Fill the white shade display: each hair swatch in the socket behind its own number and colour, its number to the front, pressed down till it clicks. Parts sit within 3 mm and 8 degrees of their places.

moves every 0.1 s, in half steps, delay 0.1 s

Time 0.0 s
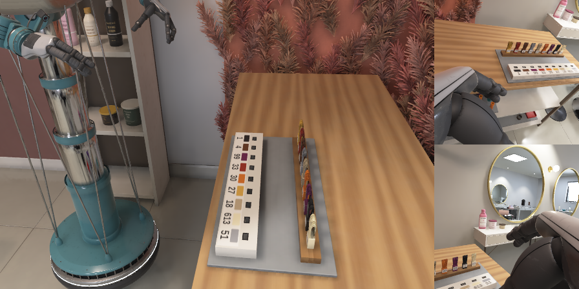C532 R425570448575566504541458419096t515488623i521606624m504606625e328509436 L445581558471560426405473516096t515512623i521394624m504394625e372537631

hold
B502497501
B509491502
B517482504
B525473505
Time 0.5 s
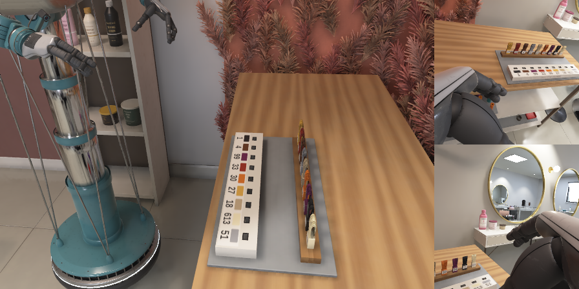C532 R429570445575566504542457420096t515488623i521606624m504606625e332509432 L447581555471560426405474516096t515512623i521394624m504394625e375537627

B532466507
B537460508
B541457509
B543455510
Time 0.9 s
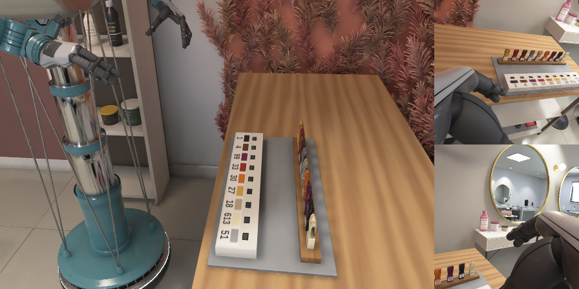C532 R447570428575566506544458421096t515488623i521606624m504606625e351509414 L463581539473560425404474513096t515512623i521394624m504394625e388537610

B543455510
B540456509
B537460509
B533465508
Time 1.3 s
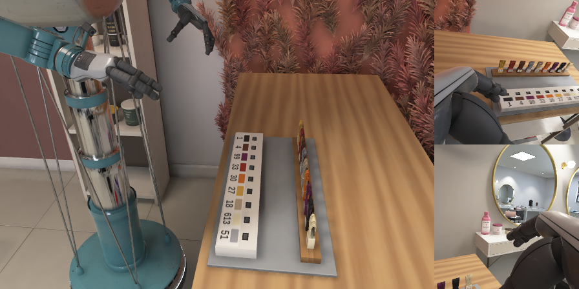C532 R469570410575566509546458422096t515488623i521606624m504606625e372509393 L482581521475560424404473510096t515512623i521394624m504394625e404537591

B526472506
B518480504
B511489502
hold
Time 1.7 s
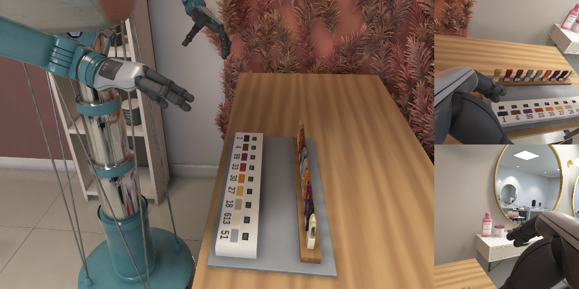C532 R479571402574566510547458422096t515488623i521606624m504606625e383509384 L491582513476560424404473509096t515512623i521394624m504394625e412537581

hold
hold
hold
hold
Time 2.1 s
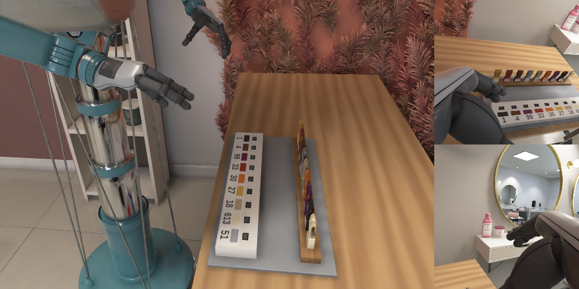C532 R479570403575566509547458423096t515488623i521606624m504606625e383509384 L490581514476560424404473509096t515512623i521394624m504394625e412537582

hold
hold
hold
R500502500 L500502500
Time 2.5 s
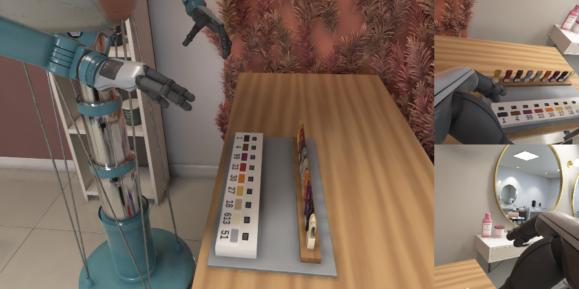C532 R479570402575566509547458423096t515488623i521606624m504606625e383509384 L490581514476560424404473509096t515512623i521394624m504394625e412537581

R500510500e493510507 L500508500e502508504
R500520500e487524512 L500520500e503518506
R500530500e486536514 L500530500e503530508
R500538500e488544514 L500540500e503538506
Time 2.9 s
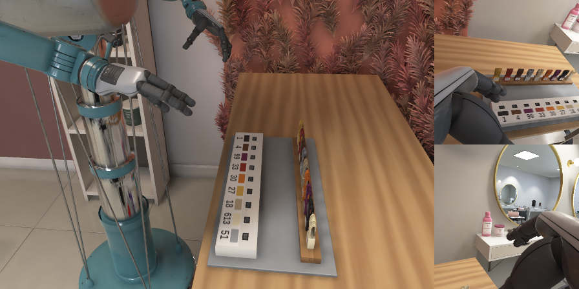C532 R479574402575566509547458423096t515488623i521606624m504606625e381514386 L490586514476560424404473509096t515512623i521394624m504394625e413540582

R500550500e490550515 L500550500e504542503
R500556500e492552517 L500556500e504542503
R500550500e494548513 L500548500e502540504
R500542500e493544509 L500542500e502540504
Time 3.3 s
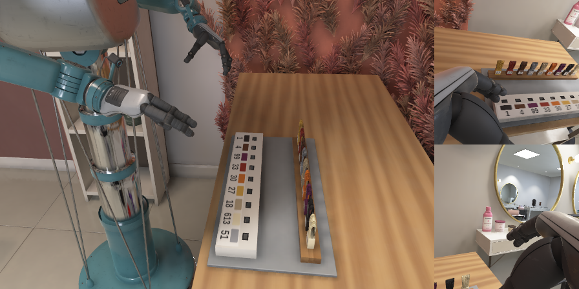C532 R479585402575566509547458423096t515488623i521606624m504606625e379524389 L490597514476560424404473509096t515512623i521394624m504394625e413549583

R500540500e493542509 L500542500e502540504
R500540500e495542507 L500540500e500540504
R500540500e495542507 L500540500e500540502
R500538500e495540507 L500538500e500540502
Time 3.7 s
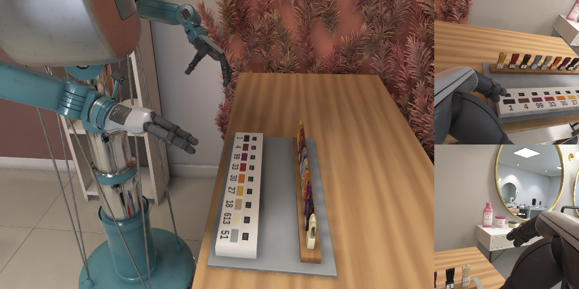C532 R479594402575566509547458423096t515488623i521606624m504606625e378534391 L490605514476560424404473509096t515512623i521394624m504394625e414558584

R500540500e495540507 L500540500e502540504
R498542500e495542509 L500542500e502540504
R498542500e495542509 L500542500e502540504
R500540500e495542509 L500540500e500540504
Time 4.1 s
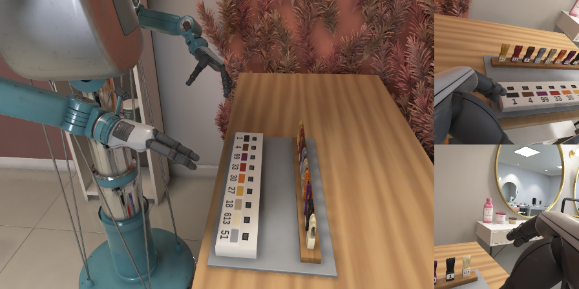C532 R479603402575566509547458423096t515488623i521606624m504606625e377543393 L490614514476560424404473509096t515512623i521394624m504394625e414566585

R500540500e495542509 L500540500e502540504
R500540500e495542509 L500540500e502540504
R500542500e495544511 L500542500e502540504
R500542500e494544513 L500542500e502540504
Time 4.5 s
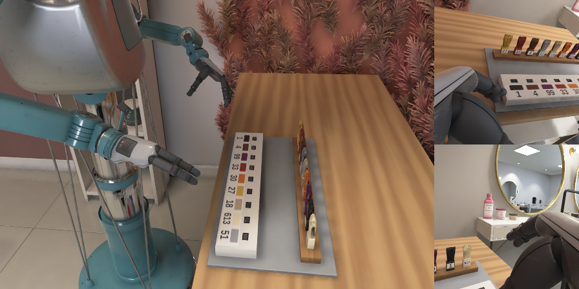C532 R479612402575566509547458423096t515488623i521606624m504606625e376552395 L490623514476560424404473509096t515512623i521394624m504394625e415575585

R500536500e492540513 L500536500e503540506
R500526500e489534511 L500524500e501536508
R500514500e490522513 L500514500e501522506
Re493508511 Le502506504
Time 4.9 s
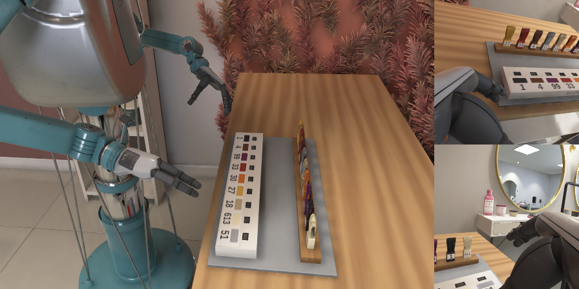C532 R479618402575566510547458423096t515488623i521606624m504606625e374559397 L490629514476560424404473509096t515512623i521394624m504394625e415582587

hold
hold
hold
hold
R518494496499494504500t500505501i500495501m500494500 L500500500
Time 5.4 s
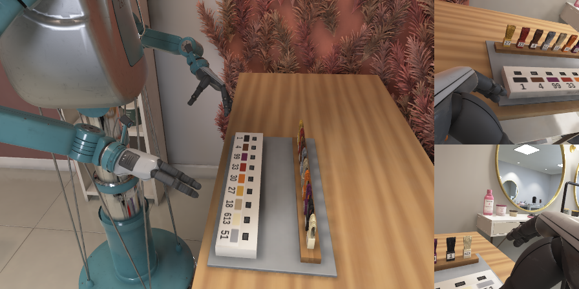C532 R479618402575566509547458423096t515488623i521606624m504606625e374559398 L490629514476560424404473509096t515512623i521394624m504394625e415582587

R539486491497486510500t500511501i500489501m500489500
R565478488496480515500t500511501i500488501m500488500
R585474486496476517500t500513500i500488500m500488500
R595474484494474519500t500512500i500489500m500488500
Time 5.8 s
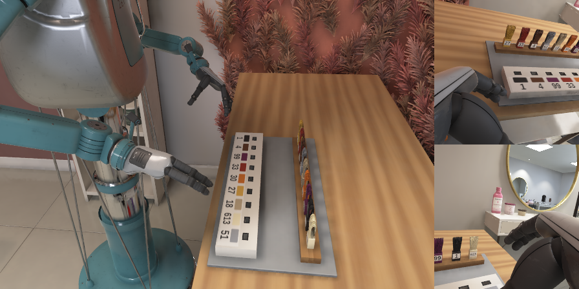C532 R489615401568572516559460429080t515499624i521593626m504595625e383558386 L490629514476560424404473509096t515512623i521394624m504394625e415582587

R599478484495472521500t500512500i500489500m500488500
R601486484495472521500t500513500i500489500m500488500
R597490484494474519500t500511500i500489500m500488500
R575494487496480515500t500510500i500488500m500488500
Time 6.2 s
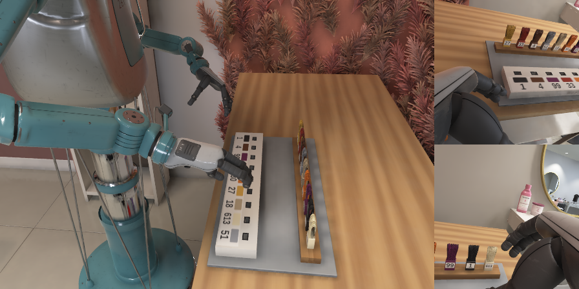C532 R510611398552581525577467445050t515514624i521579626m504580625e410548368 L490629514476560424404473509096t515512623i521394624m504394625e415582587

R553498489497486510500t500509500i500494500m500495500
R543502491497488510500t500502500i500495500m500495500
R546504494499488508500t500503500e565472488
R544506497499490508500t500502499i500496499e571460487
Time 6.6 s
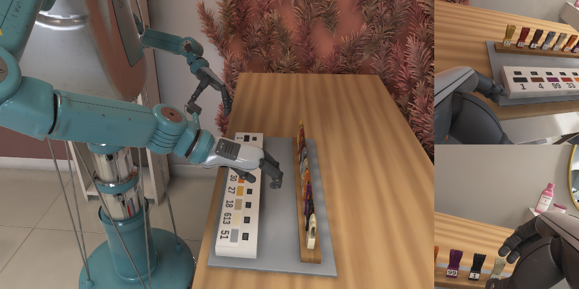C532 R521611396542586529585473455033t515522625i521570626m504571625e425542364 L490629514476560424404473509096t515512623i521394624m504394625e415582587

R535506494497492506500t501509498i500494498m500497499e564462492
R529508492499492506500t500501500i500499500m500499500e554466495
R528510495499492506500i500502501m500501500e550474500
R528510495499492506500m500501500e549478504
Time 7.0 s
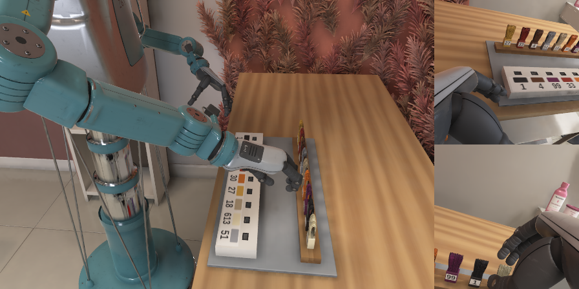C532 R529613394536588530589477461025t516527624i521566625m504568625e437535363 L490629514476560424404473509096t515512623i521394624m504394625e415582587

R528510497499492506500e547480506
R530512496497490506500e552482510
R538520495497486510500e562484516
R547528492496482515500e572488525
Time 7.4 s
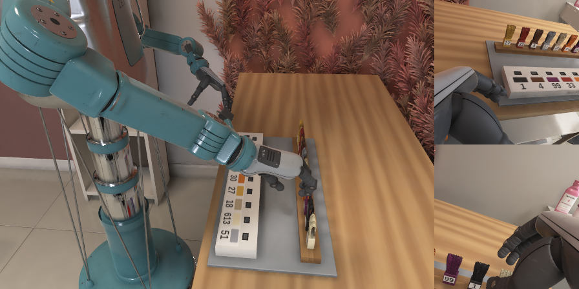C532 R535616394530590531593481468029t515525624i521568626m504569625e449531365 L490629514476560424404473509096t515512623i521394624m504394625e415582587

R547528492496480515500e568494530
R535524494496482513500e554498528
R522516495495488509500
hold
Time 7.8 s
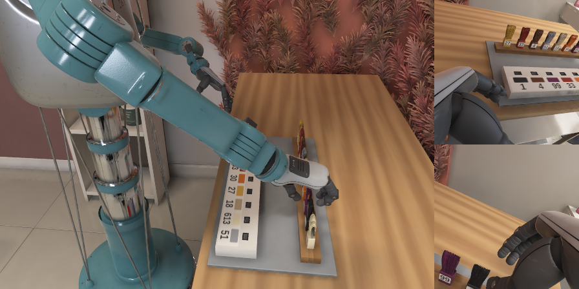C532 R543621392516593532598489481029t515525624i521568626m504569625e460531371 L490629514476560424404473509096t515512623i521394624m504394625e415582587

hold
R500500500500500500500
hold
hold
R503516506
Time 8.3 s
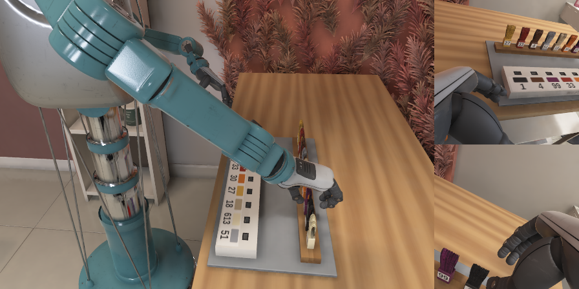C532 R544622392515594531598490482029t515525624i521568626m504569625e461531371 L490629514476560424404473509096t515512623i521394624m504394625e415582587

R507534511t500503500i500497500m500498500
R510552517t500504499i500497499m500499500
R511564521t501510498i500493498m500497499
R506564519t500501500i500498500m500500501
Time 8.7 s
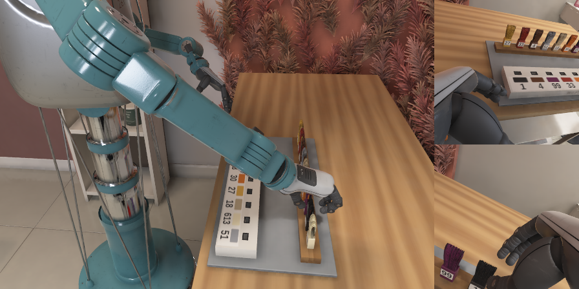C532 R546630395515594531598490482024t515528624i521566625m504568625e463541376 L490629514476560424404473509096t515512623i521394624m504394625e415582587

R502554516t500505499i500496499m500498499
R501538510t499497501i500501501m500499501
R501526506t500501501i500497501m500495500
R500514502t500501501i500498501
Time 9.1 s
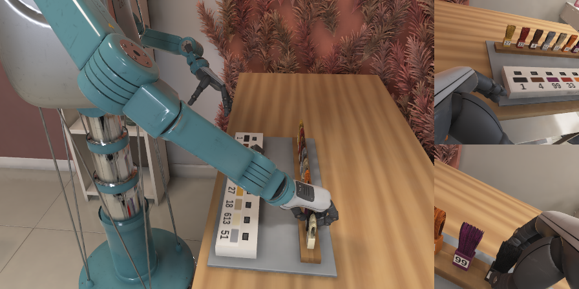C532 R546640397515594531598490482019t515531624i521563625m504566625e462551382 L490629514476560424404473509096t515512623i521394624m504394625e415582587

Rt500503500i500495500m500495500
Rt500504500m500495500
Rt500505499i500496499m500499500
Rt501514496i499491497m500497498
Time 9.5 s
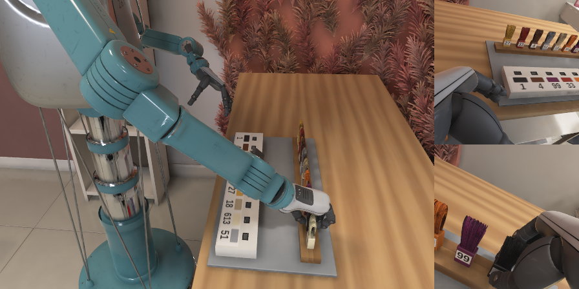C532 R546641398515594531598490482012t515532624i521559626m504560625e462551382 L490629514476560424404473509096t515512623i521394624m504394625e415582587

Rt502521492i499486494m500495497
Rt502518493i499487495
Rt502517494m500494498e496506500
Re494508501
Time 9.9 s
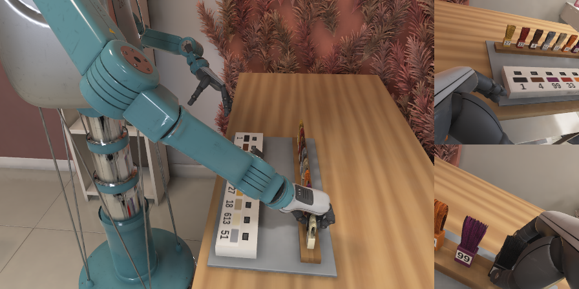C532 R546641398515594531598490482009t515535624i521558625m504559624e462551382 L490629514476560424404473509096t515512623i521394624m504394625e415582587

Rm500495498e492508501
Rt502516494e490512501
Rt501515495i500489496m501496498
Re488514501
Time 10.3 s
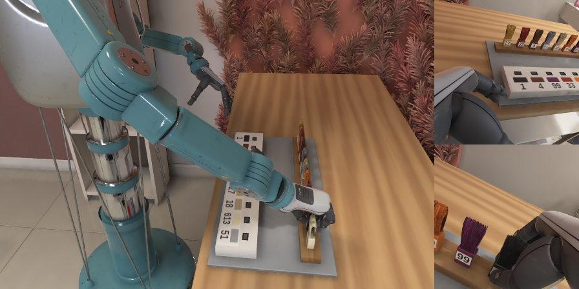C532 R546641398515594531598490482009t515535624i520558625m504559625e461553382 L490629514476560424404473509096t515512623i521394624m504394625e415582587

Re484518502
Rt501514495e484520504
R500500502e483522506
Re483524508
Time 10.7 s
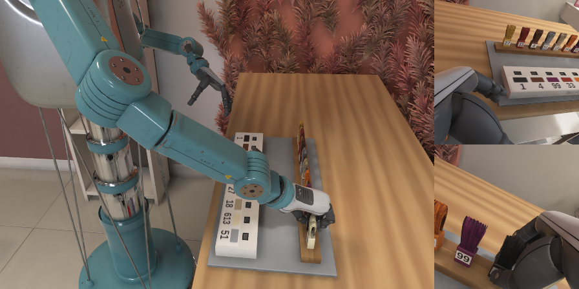C532 R546641398515594531598490482009t515534624i521558625m505559625e457557383 L490629514476560424404473509096t515512623i521394624m504394625e415582587

R498490500t502520493i499486495m500495498
R496470500t502522492i499485494m500494498
R488452503
R469438512500500502500
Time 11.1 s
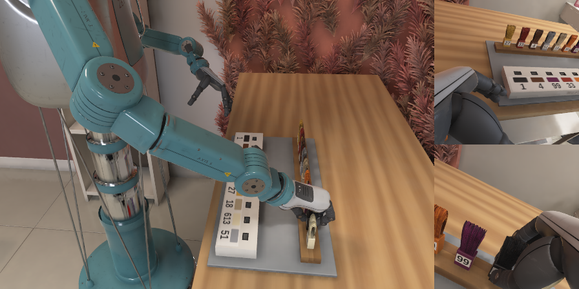C532 R546637398515594531598490482009t515535624i521558625m505559625e453556379 L490629514476560424404473509096t515512623i521394624m504394625e415582587

R457438527
R452452550
R459468576
R473480594
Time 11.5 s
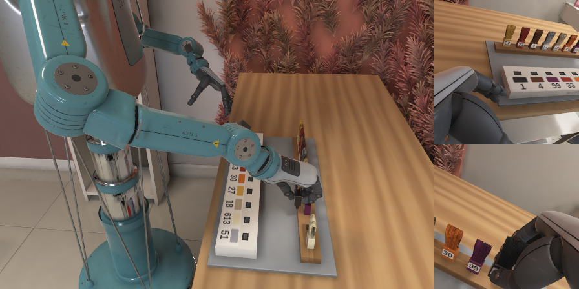C532 R537626406514594531598491482009t515535624i521558625m505559625e442556374 L490629514476560424404473509096t515512623i521394624m504394625e415582587

R485488605
R493492608
R501494609
R506496610
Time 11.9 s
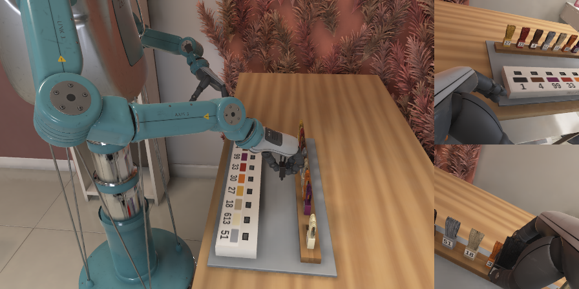C532 R534623428515594531598491482009t515535624i521558625m505559625e441566383 L490629514476560424404473509096t515512623i521394624m504394625e415582587

R506498610
R506498610t504522492m500493497
R506498610
R506498610500500502500e529532575
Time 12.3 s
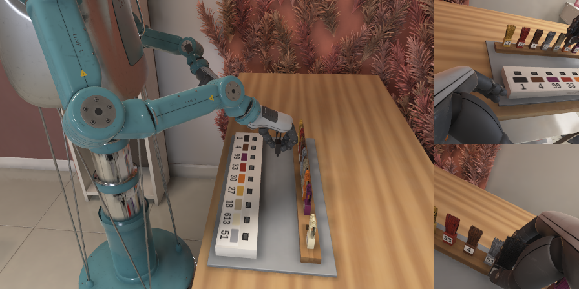C532 R535622452514594531598491482009t515535624i521558625m504559625e446576399 L490629514476560424404473509096t515512623i521394624m504394625e415582587

R501502609e530526577
R497502609e522524580
R488506602e512520577
R477510590
